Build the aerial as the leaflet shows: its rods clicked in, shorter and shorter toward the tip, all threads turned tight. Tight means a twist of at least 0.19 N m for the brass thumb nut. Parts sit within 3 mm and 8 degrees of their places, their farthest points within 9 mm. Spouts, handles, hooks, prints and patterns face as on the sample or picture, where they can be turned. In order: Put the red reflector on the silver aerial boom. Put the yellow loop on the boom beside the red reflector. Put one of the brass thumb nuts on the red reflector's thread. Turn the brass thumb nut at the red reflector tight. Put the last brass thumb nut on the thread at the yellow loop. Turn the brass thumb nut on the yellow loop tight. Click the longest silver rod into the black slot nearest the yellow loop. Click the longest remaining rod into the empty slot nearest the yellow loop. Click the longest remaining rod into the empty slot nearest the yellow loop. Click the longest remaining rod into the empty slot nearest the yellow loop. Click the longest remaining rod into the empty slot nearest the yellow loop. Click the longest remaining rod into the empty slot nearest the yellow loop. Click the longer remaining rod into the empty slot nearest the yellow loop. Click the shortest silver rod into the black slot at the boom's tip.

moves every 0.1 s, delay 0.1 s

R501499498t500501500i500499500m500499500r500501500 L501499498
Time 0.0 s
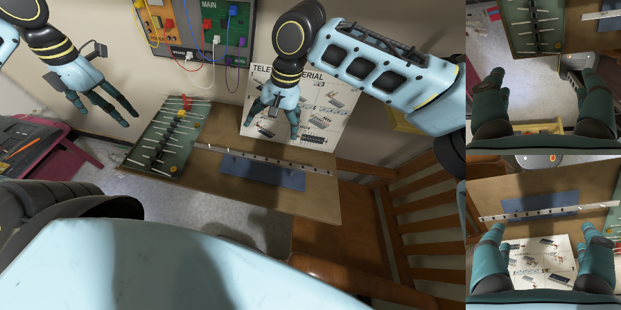C558 R527585329500600500407500536112t519434631i519566631m481566631r481434631e583540278 L419574332500600500593500464112t519566631i519434631m481434631r481566631e379553275 E521558

R502502499t500512500i500488500m500488500r500512500
R505506499
R511515500t500511500i500489500m500489500r500511500
R518524500t500510499i500490499m500490499r500510499
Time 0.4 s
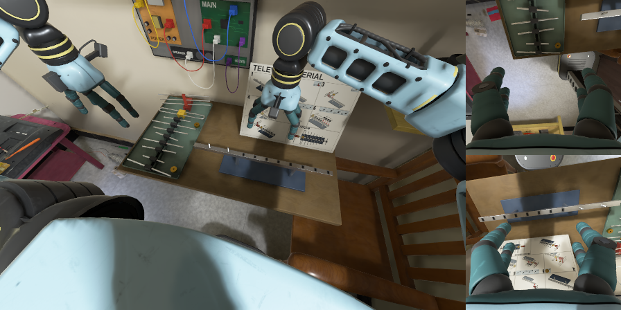C558 R527586329500600500407500536095t519445631i519556632m481556632r481444632e584541278 L420574331500600500593500464112t519566631i519434631m481434631r481566631e379553275 E521558

R523531501t500511500i500490500m500490500r500510500
R525534501t500511500i500489500m500489500r500511500
R521529501t500512500i500489500m500489500r500511500
R516522500t500512500i500489500m500489500r500511500
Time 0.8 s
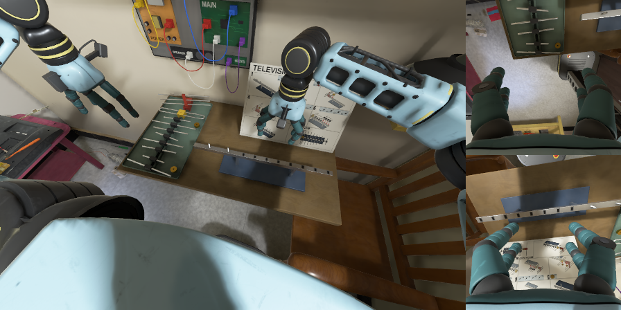C558 R534595330500600500407500536071t519457631i519545631m481545631r481455631e588545276 L420574331500600500593500464112t519566631i519434631m481434631r481566631e379553275 E521558

R511514499t500512500i500489500m500489500r500511500
Rt500512500i500489500m500489500r500511500
Rt500512500i500488500m500488500r500512500
Rt500505500i500488500m500488500r500512500
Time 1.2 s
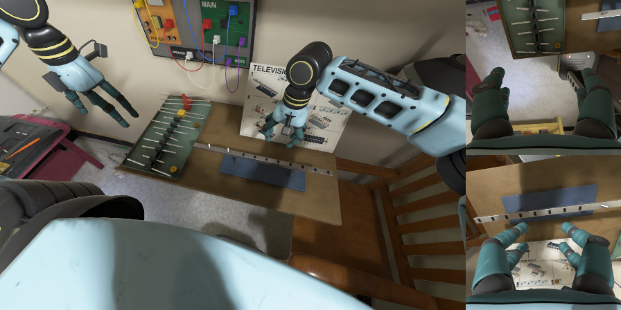C558 R537600330500600500407500536044t519472631i519532632m481532632r481468632e591548275 L419574331500600500593500464112t519566631i519434631m481434631r481566631e379553275 E521558

Rt500506500i500492500m500492500r500508500
Ri500494500m500494500r500506500
Rt500505499i500494498m500494498r500506498
Rt500512496i500482494m500482494r500518494
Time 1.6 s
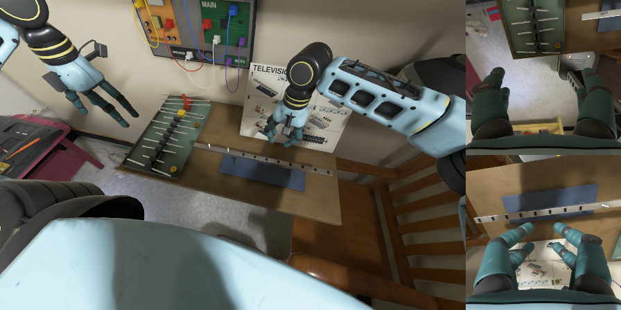C558 R537600330500600500407500536027t519479631i519522632m481522632r481478632e591548275 L419574331500600500593500464112t519566631i519434631m481434631r481566631e379553275 E521558

Rt500501500i500498500m500498500r500502500
R501499498t500497501
Rt500494502
hold
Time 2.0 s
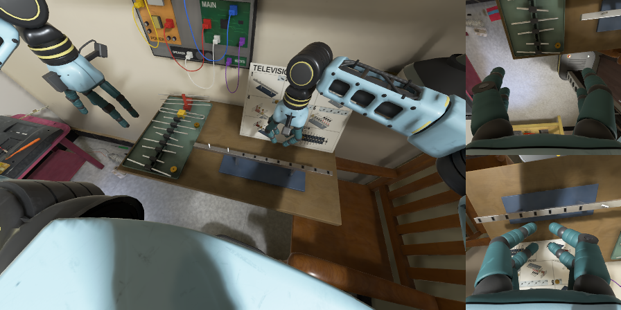C558 R537600330500600500407500536020t519482631i519517631m481517631r481483631e591548275 L419574331500600500593500464112t519566631i519434631m481434631r481566631e379553275 E521558

R501499498
hold
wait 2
B501505505
B502513514
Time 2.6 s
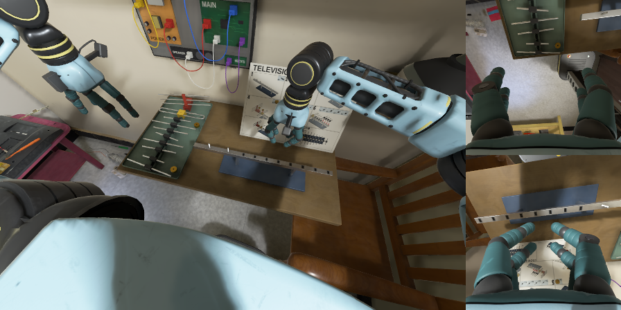C558 R537600329500600500407500536023t519480631i519519631m481519631r481481631e591548275 L419574331500600500593500464112t519566631i519434631m481434631r481566631e379553276 E521558

B504522523
B505531531
B506538539
B507545546
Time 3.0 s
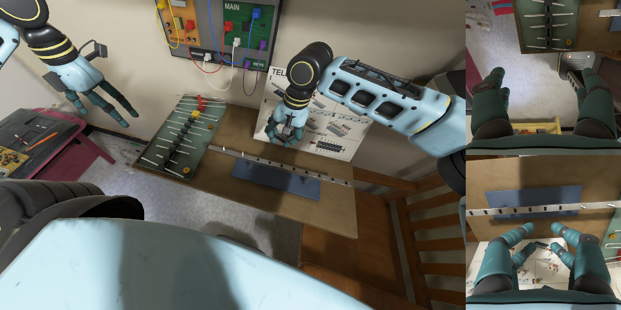C558 R537600330500600500407500536023t519480631i519519631m481519631r481481631e593548273 L419574332500600500593500464112t519566631i519434631m481434631r481566631e381553276 E521558

L498500499 B507550552
B507555557
B507558560
B508560562
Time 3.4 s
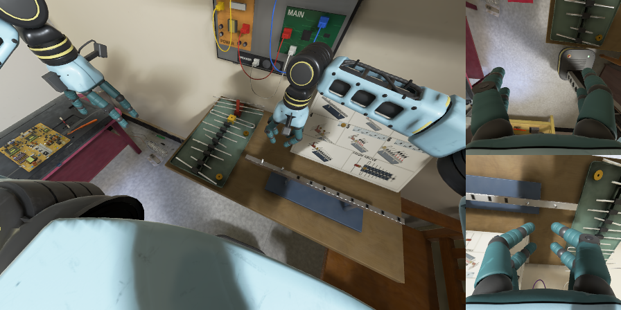C558 R537600329500600500407500536023t519480631i519519631m481519631r481481631e594548271 L419574331500600500593500464112t519566631i519434631m481434631r481566631e383553276 E521558

B508561563
B508560563
B508558560
B508555557
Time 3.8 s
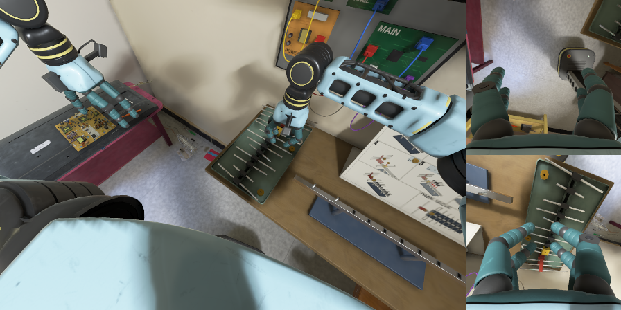C558 R537600329500600499407500536023t519480631i519519631m481519631r481481631e595548270 L419575331500600500593500464112t519566631i519434631m481434631r481566631e383553276 E521558

B507551552
B506545547
B506539540
B505531532
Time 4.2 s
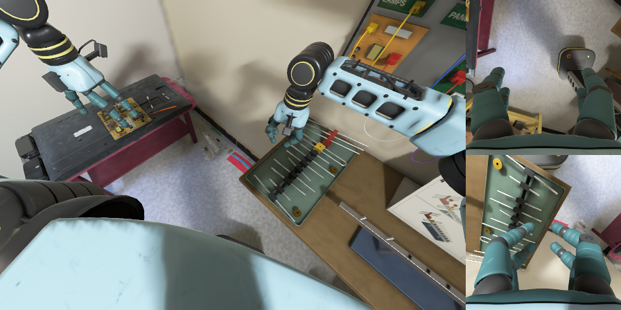C558 R538600329500600499407500536023t519480631i519519631m481519631r481481631e595548271 L420575331500600500593500464112t519566631i519434631m481434631r481566631e383553275 E521558

B504523524
B502514515
hold
hold
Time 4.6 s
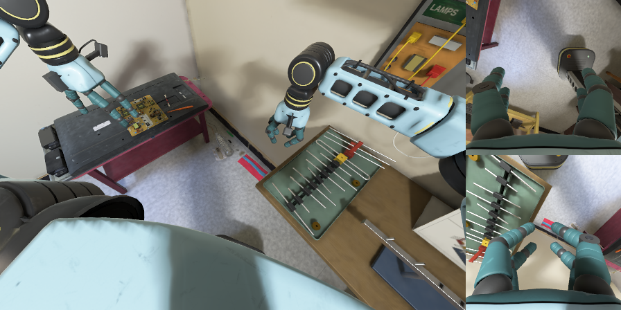C558 R538600329500600499407501536023t519480631i519519631m481519631r481481631e593548274 L420575331500600500593500464112t519566631i519434631m481434631r481566631e381553275 E521558

hold
hold
hold
hold
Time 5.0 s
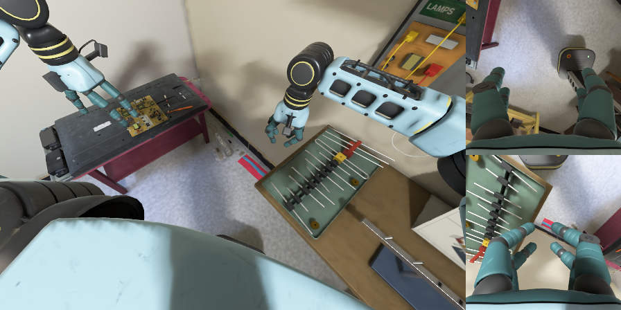C558 R537600330500600500407500536023t519480631i519519631m481519631r481481631e591548275 L419574332500600500593500464112t519566631i519434631m481434631r481566631e379553276 E521558

hold
hold
hold
hold
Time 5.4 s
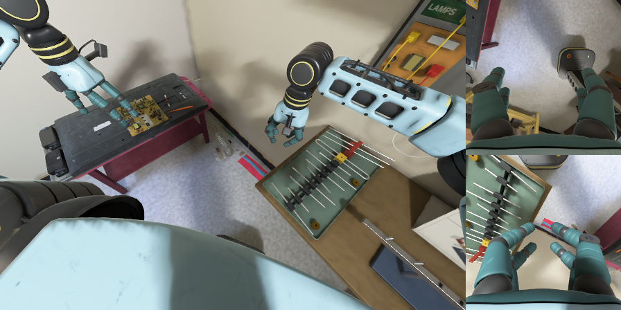C558 R537600329500600500407500536023t519480631i519519631m481519631r481481631e591548275 L419574332500600500593500464112t519566631i519434631m481434631r481566631e379553275 E521558

hold
hold
E494500
E476498
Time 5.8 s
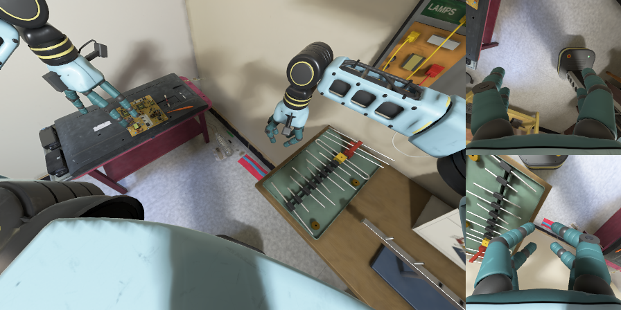C558 R537600329500600500407500536023t519480631i519519631m481519631r481481631e591548275 L419574332500600500593500464112t519566631i519434631m481434631r481566631e379553275 E521558

E448496
E416494
E387493
E363491
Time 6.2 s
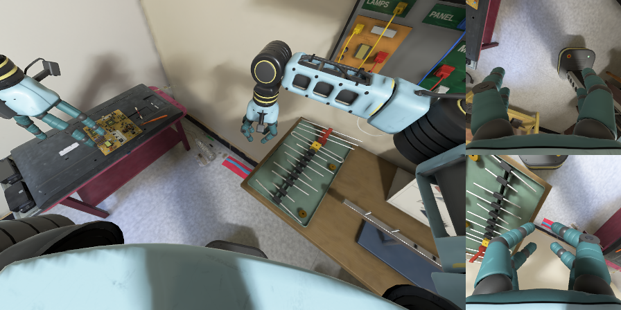C557 R514600336500600500401500513023t519480631i519519631m481519631r481481631e579548295 L398575310500600500599500487112t519566631i519434631m481434631r481566631e373553246 E507557

E347490
E340490
E343490
E354491
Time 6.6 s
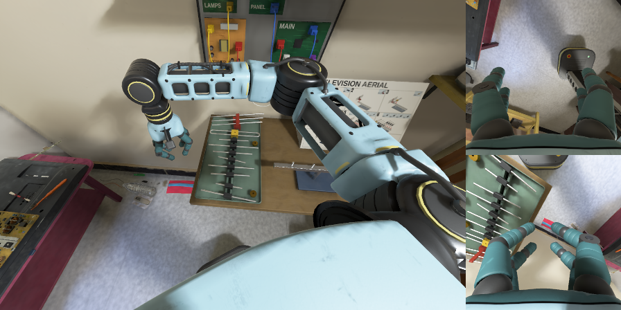C554 R448601323500600500413500450023t519480631i519519631m481519631r481481631e525549330 L372575233500600500587500550112t519566631i519434631m481434631r481566631e391554166 E470554

E373492
E399493
E431495
hold
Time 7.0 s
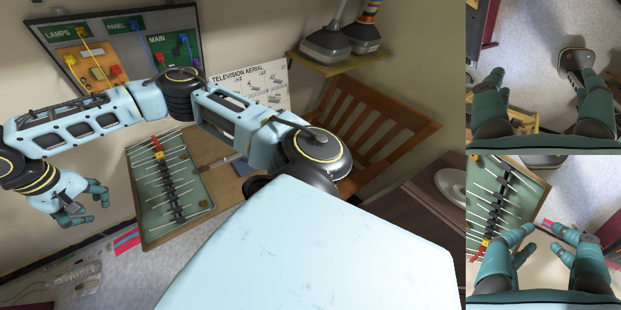C552 R409602284500600500451500413023t519480631i519519631m481519631r481481631e471550329 L390576168500600500549500587112t519566631i519434631m481434631r481566631e440554120 E439552

hold
hold
hold
hold
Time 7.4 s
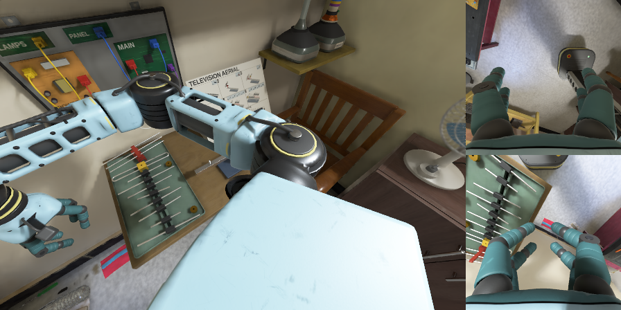C552 R405602276500600500458500409023t519480631i519519631m481519631r481481631e463550326 L396576158500600500541500591112t519566631i519434631m481434631r481566631e450554115 E434552

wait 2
R501501505500498501500
R499503512501496501500
R497506523502491502500
R495509535503486502500
R492514550504480503500
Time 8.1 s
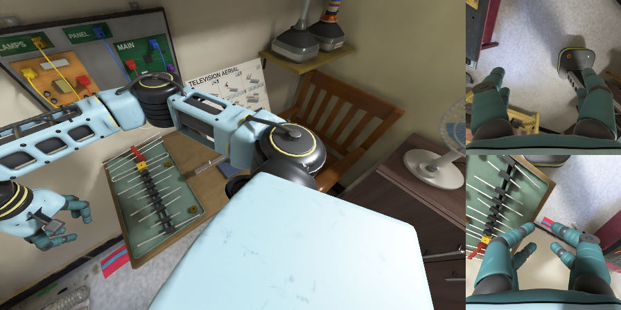C552 R404603280499600501464501407023t519480631i519519631m481519631r481481631e464550328 L396576158500600500541500591112t519566631i519434631m481434631r481566631e450554115 E434552

R490517561505475504500
R488520570506472504500
R488521574508471504500
R487521575509470504500e519502519
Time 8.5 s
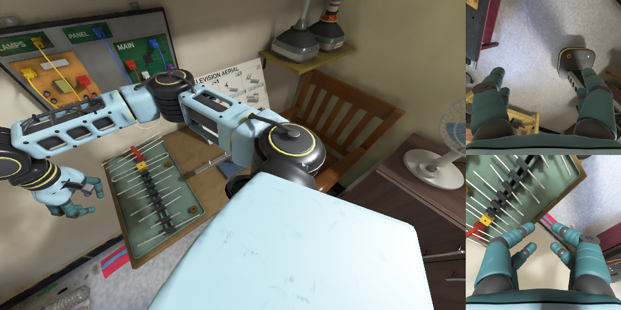C552 R401608299494600505489505401023t519480631i519519631m481519631r481481631e469552334 L396576158500600500541500591112t519566631i519434631m481434631r481566631e450554115 E434552

R487521576509470504500
R487521576509470503500
R487521577510470503500
R487521577511470502500
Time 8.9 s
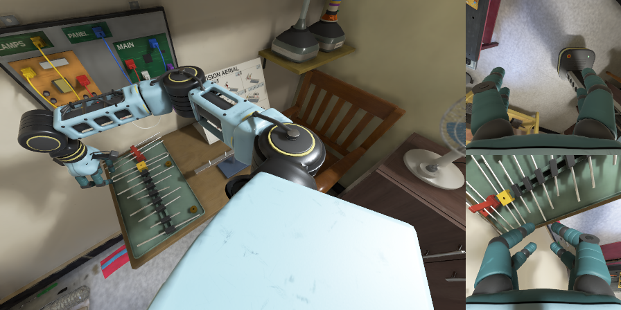C552 R396615322488599511521513403023t519480631i519519631m481519631r481481631e475553340 L396576158500600500541500591112t519566631i519434631m481434631r481566631e450554115 E434552

R487521577511470502500
R487520573511471502500
R488519568511473501500
R490516559510477501500
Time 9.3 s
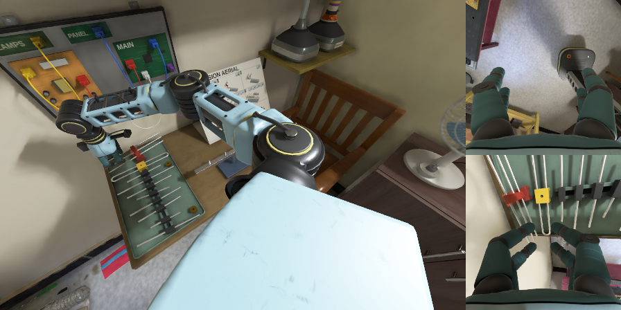C552 R392622346483597517550524417023t519480631i519519631m481519631r481481631e477556341 L396576158500600500541500591112t519566631i519434631m481434631r481566631e450554115 E434552

R492513549509481501500
R495509536507486501500
R497506524505491501500
R499503513
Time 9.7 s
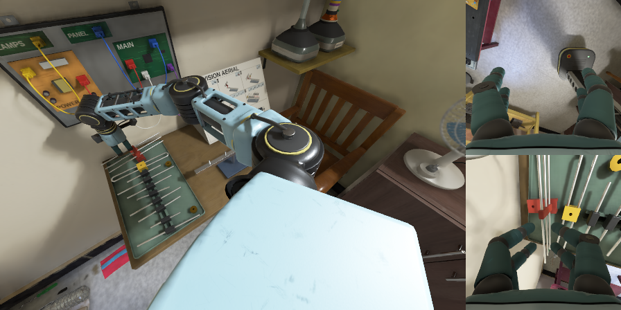C552 R389626361478595521566530431023t519480631i519519631m481519631r481481631e476559340 L396576158500600500541500591112t519566631i519434631m481434631r481566631e450554115 E434552

hold
R500500503
hold
R501500500
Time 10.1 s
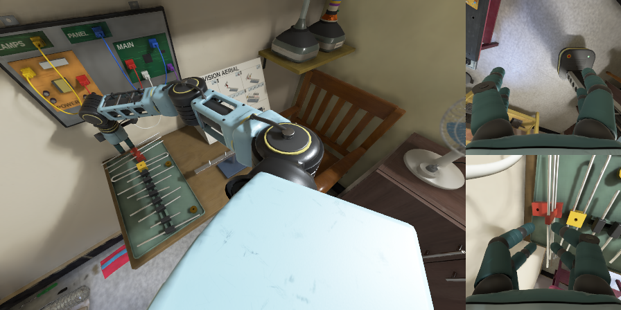C552 R389626363477595522567532433023t519480631i519519631m481519631r481481631e476560340 L396576158500600500541500591112t519566631i519434631m481434631r481566631e450554115 E434552

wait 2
R502503500
R502508500500499500500
R503515501e498504497
R503521501
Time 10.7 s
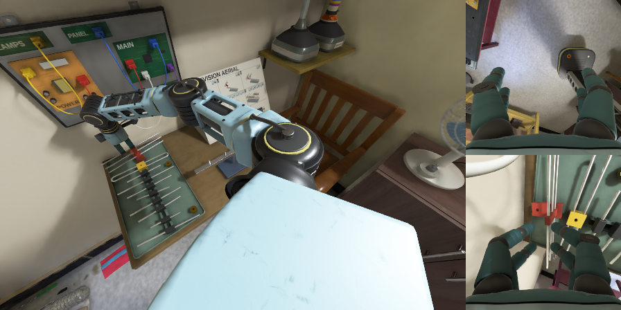C552 R389628363477595522567532433023t519480631i519519631m481519631r481481631e476561340 L396576158500600500541500591112t519566631i519434631m481434631r481566631e450554115 E434552

R503523501
R502522500
R502517499
R502511500
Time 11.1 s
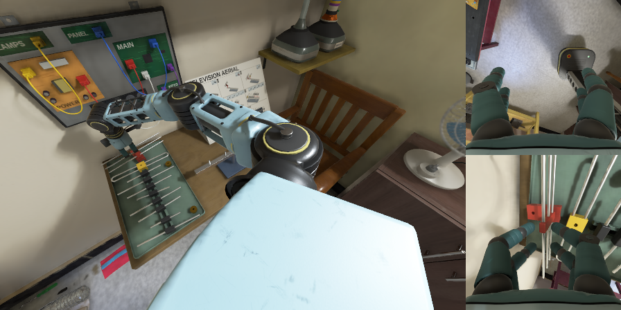C552 R389634363477595522568532434023t519480631i519519631m481519631r481481631e475563338 L396576158500600500541500591112t519566631i519434631m481434631r481566631e450554115 E434552

R502506500
R502503500
hold
hold
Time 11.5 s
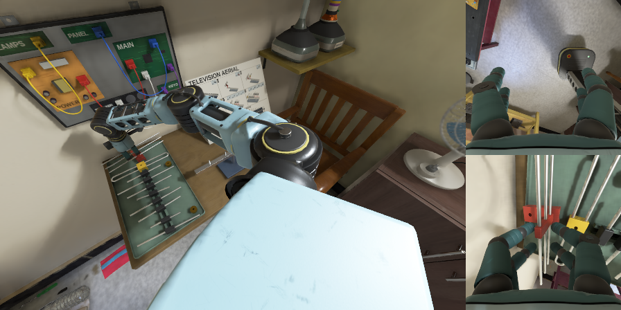C552 R389637364477595522568532434023t519480631i519519631m481519631r481481631e474564338 L396576158500600500541500591112t519566631i519434631m481434631r481566631e450554115 E434552

hold
Rt500505500i500495500m500495500r500505500
hold
Rt500505500i500495500m500495500r500505500
Rt500505500i500495500m500495500r500505500
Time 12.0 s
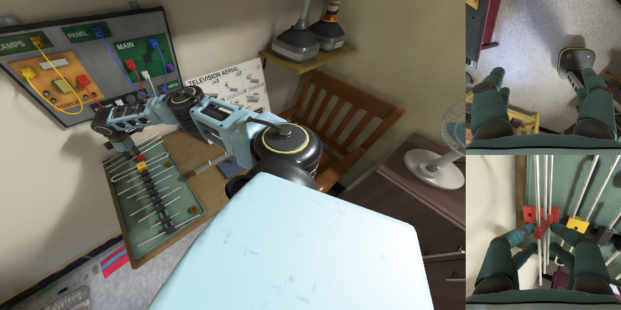C552 R389638363477595522568532434017t519483631i519517631m481517631r481483631e474564338 L396576158500600500541500591112t519566631i519434631m481434631r481566631e450554115 E434552

Rt500505500i500495500m500495500r500505500
Rt500505500i500495500m500495500r500505500
Rt500501500i500499500m500495500r500505500
Rm500495500r500505500
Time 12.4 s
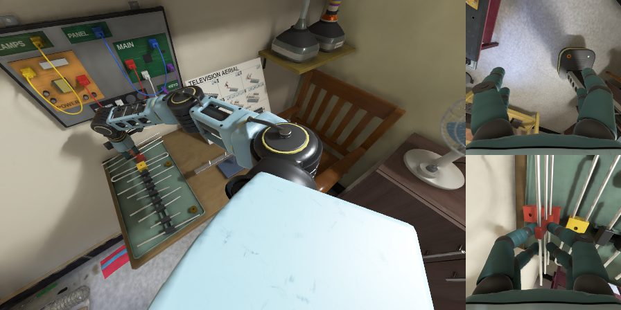C552 R389637363477595522568532434009t519488632i519513632m481511631r481489631e474564338 L396576158500600500541500591112t519566631i519434631m481434631r481566631e450554115 E434552

Rt500500499m500495500r500505500
Rt500508497i500488496m500491496r500509496
Rt500520490i500471484m500476484r500524484
Rt500529483i500459470m500464470r500536470
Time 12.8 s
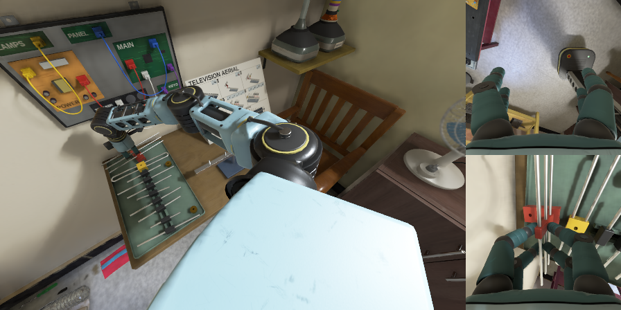C552 R389637363477595522568532434008t519488631i519512632m481507631r481493631e474564338 L396576158500600500541500591112t519566631i519434631m481434631r481566631e450554115 E434552

Rt500530480i500457465m500462466r500538466
Rm500463468
Rt500529481i500458466r500537468
hold
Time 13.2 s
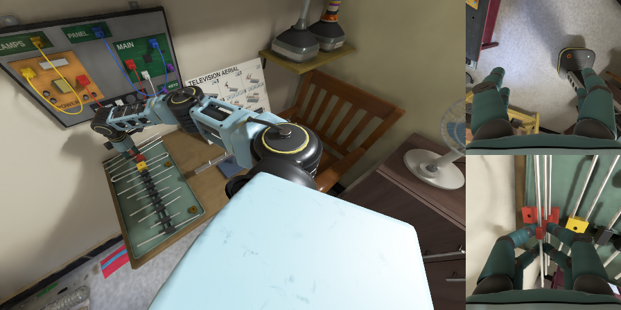C552 R389638363478595522568531434004t519490630i519510631m481504630r481495630e474564338 L396576158500600500541500591112t519566631i519434631m481434631r481566631e450554115 E434552

hold
R501494500
R501488500
R501479500
R503474498
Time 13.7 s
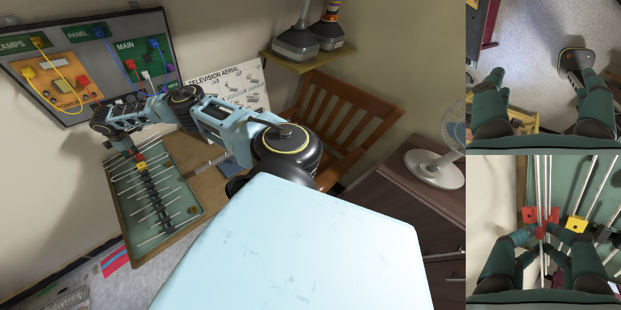C552 R389636363478595522568531434004t519491630i519510631m481504630r481495630e475564338 L396576158500600500541500591112t519566631i519434631m481434631r481566631e450554115 E434552

R511472490500501501500t500527483i500457465
R519471482499504501500
R533470474497509500500
R543466469495515500500e536479525
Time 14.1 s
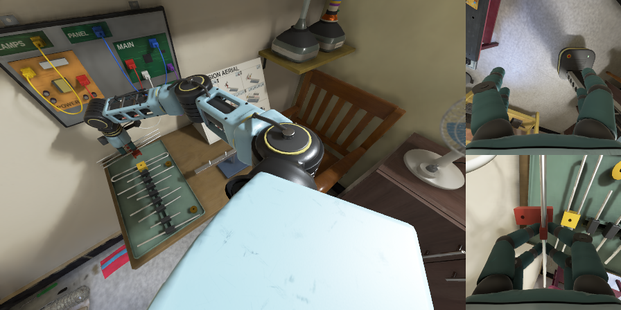C552 R392627360477595522566532432003t519492629i519511631m481504630r481495630e479560342 L396576158500600500541500591112t519566631i519434631m481434631r481566631e450554115 E434552

R553465469493522500500
R558466471491528501500
R561469475490533500500
R561472480489536500500t500526484i500457464
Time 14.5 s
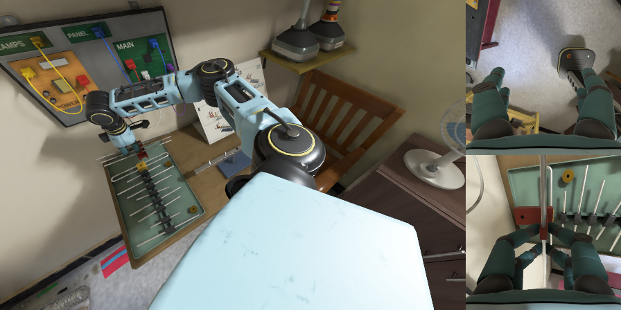C552 R407616350481596521548528417003t519492629i519511631m481504630r481495630e491554350 L396576158500600500541500591112t519566631i519434631m481434631r481566631e450554115 E434552

R559475484489537499500
R558477487490538499500
R557480489491539498500e538493507
R556482491491540498500e536493505
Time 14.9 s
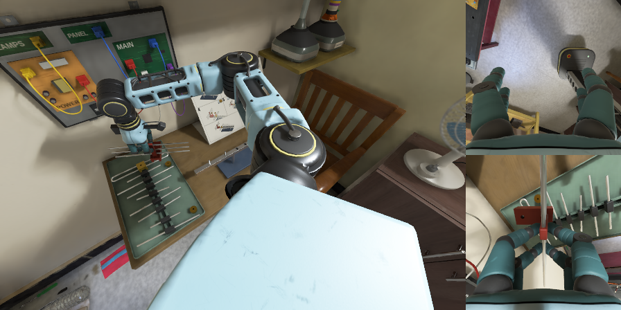C552 R425609345487598516511518402003t519492629i519511631m481504630r481495630e505551355 L396576158500600500541500591112t519566631i519434631m481434631r481566631e450554115 E434552

R555484493492541497500
R554486495493541497500
R553488496494541497500
R552491498494541496500i500457463
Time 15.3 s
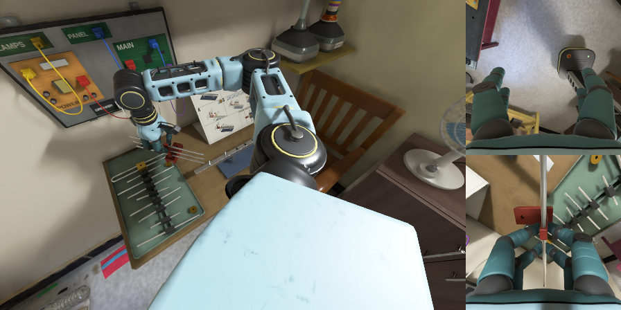C552 R442604343495599512469510405003t519492629i519511631m481504630r481495630e517550356 L396576158500600500541500591112t519566631i519434631m481434631r481566631e450554115 E434552

R549494498495540496500
R546497499496537496500
R539501500497532496500
R532504500498527496500
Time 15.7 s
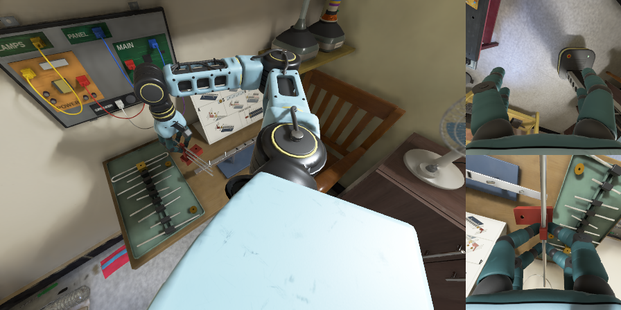C552 R457602342502600508434507426003t519492629i519511631m481504630r481495630e529550356 L396576158500600500541500591112t519566631i519434631m481434631r481566631e449554115 E434552

R523507500498519497500
R515508500499512498500
R508507500
R504504500500503499500t500525485i500456462
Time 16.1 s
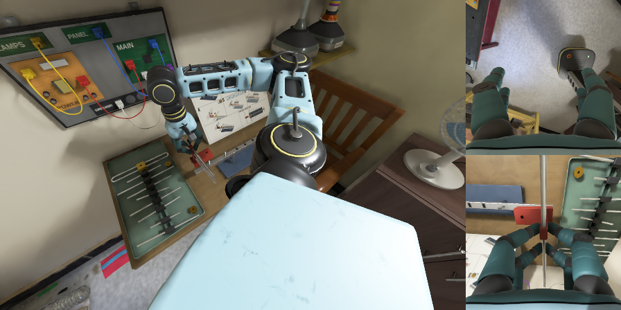C552 R464604342506600505420508441003t519492629i519511631m481504630r481495630e535551354 L396576158500600500541500591112t519566631i519434631m481434631r481566631e449554115 E434552

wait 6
R501500499
hold
hold
R501501500499500501500
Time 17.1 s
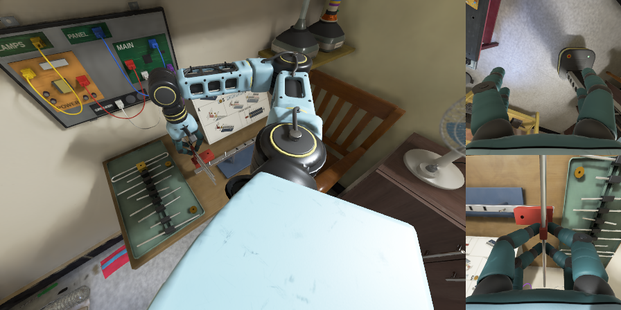C552 R465605342507600505419509442003t519492629i519511631m481504630r481495630e536551354 L396576158500600500541500591112t519566631i519434631m481434631r481566631e449554115 E434552

R501503501496500501500
R501505501495500502500
R501506501495500501500
R501507500496500501500
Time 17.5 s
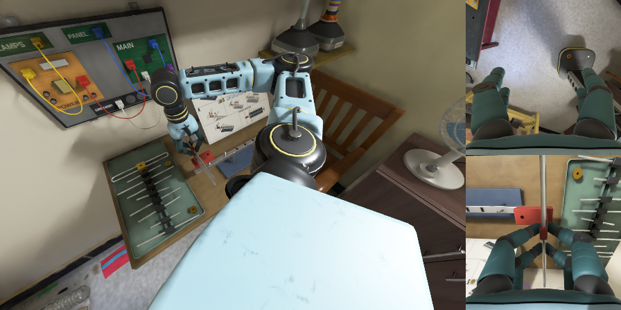C552 R464606342506600502419506442003t519492629i519511631m481504630r481495630e537551354 L396576158500600500541500591112t519566631i519434631m481434631r481566631e449554115 E434552

R501507500
R501507500t500525486i500456461
R501507500
R501507500
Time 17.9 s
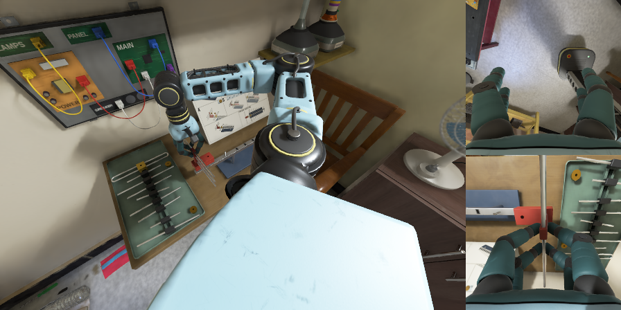C552 R464609342505600499419504442003t519492629i519511631m481504630r481495630e537552354 L396576158500600500541500591112t519566631i519434631m481434631r481566631e449554115 E434552

R501507500
R501507500
R501508500
R501508500
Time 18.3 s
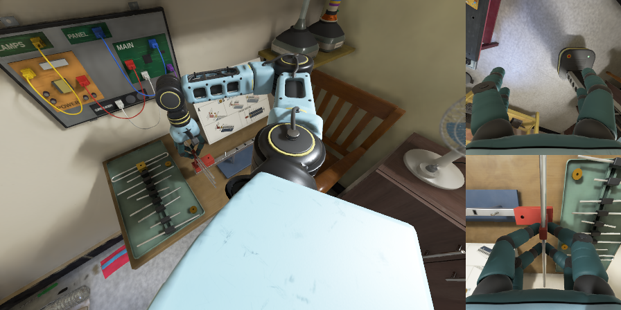C552 R464611342505600499419504442003t519492629i519511631m481504630r481495630e537552354 L396576158500600500541500591112t519566631i519434631m481434631r481566631e449554115 E434552

R501507499
R501507499
R501507499
R501507500
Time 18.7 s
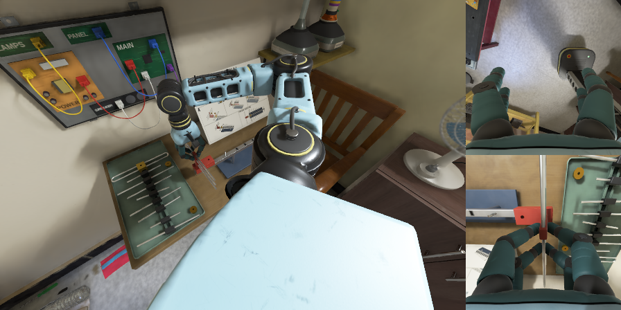C552 R464614342505600499419504442003t519492629i519511631m481504630r481495630e537552354 L396576158500600500541500591112t519566631i519434631m481434631r481566631e449554115 E434552

R501507500
R501507500
R501506500i500456460
R500505499
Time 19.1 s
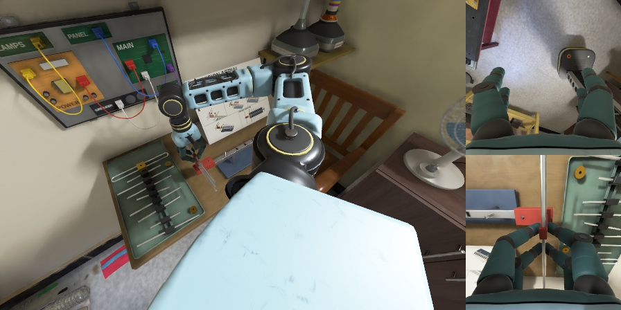C552 R465616342505600499419504442003t519492629i519511631m481504630r481495630e537552354 L396576158500600500541500591112t519566631i519434631m481434631r481566631e449554115 E434552

R500504499
R501504499
R501504500
hold
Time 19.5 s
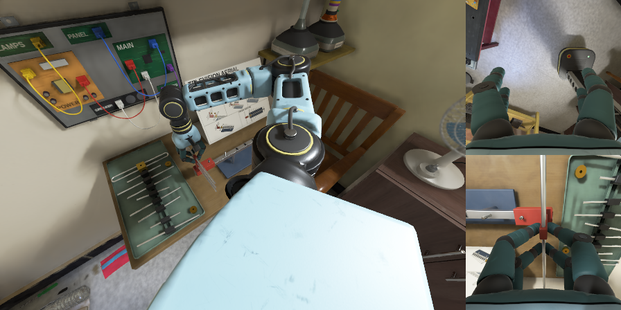C552 R464618342505600499419504442003t519492629i519511631m481504630r481495630e536553354 L396576158500600500541500591112t519566631i519434631m481434631r481566631e449554115 E434552

R501502500
Rt500524487i500456459
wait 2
Rt500513495i500473484m500479487r500522487
R501500500t500501500i500501500m500499500r500499500
Rt500498500i500502500m500502500r500498500
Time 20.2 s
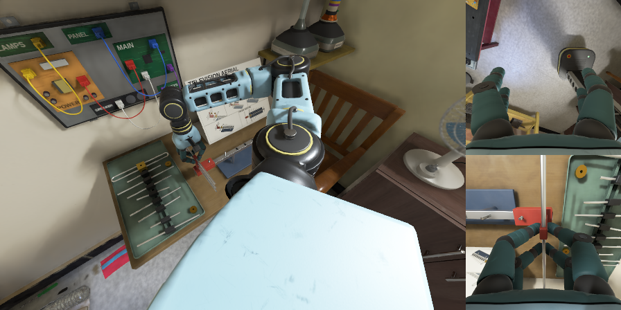C552 R464618342505600499419504442003t519491630i519511631m481505630r481495630e536553354 L396576158500600500541500591112t519566631i519434631m481434631r481566631e449554115 E434552

Rt500496500i500504500m500504500r500496500
Rt500489500i500509499m500513500r500488500
Rt500476501i500520499m500522501r500478501
Rt500482501i500516500m500521501
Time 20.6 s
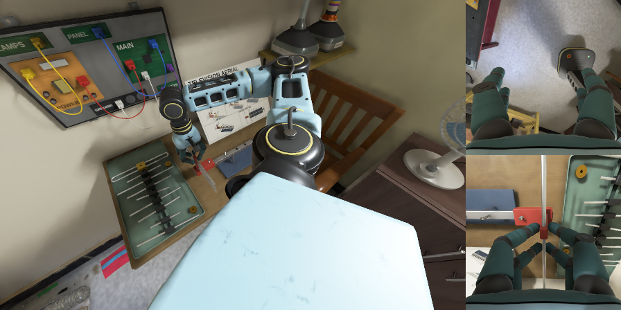C552 R464618342505600499419504442013t519486630i519516631m481510630r481490630e536553354 L396576158500600500541500591112t519566631i519434631m481434631r481566631e449554115 E434552

Rt500490500r500486500
Rt500498500i500503500
hold
hold
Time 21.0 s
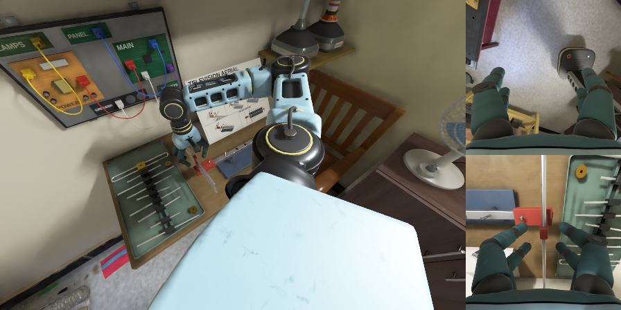C552 R464618342505600499419504442045t519469631i519531631m481529631r481471631e536553354 L396576158500600500541500591112t519566631i519434631m481434631r481566631e449554115 E434552

R501499500
hold
R501498500
R501498500
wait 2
